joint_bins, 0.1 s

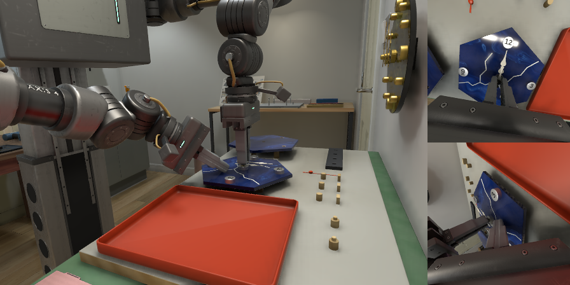R joints 54 18 -109 111 9 -54 -24, 429 75 55, 52 61 -60, -39 -45 -80, 0. L joints 91 13 -119 103 -62 -6 8, 461 112 70, 0 0 -100, 16 -99 0, 9. Torso joints 841. Base. Camera 737 -382 234, -57 79 -22, 82 57 -5

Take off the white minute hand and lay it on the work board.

128 128 128 128 128 128 128 0 128 128 128 129 128 128 129 0 128 128 128 128
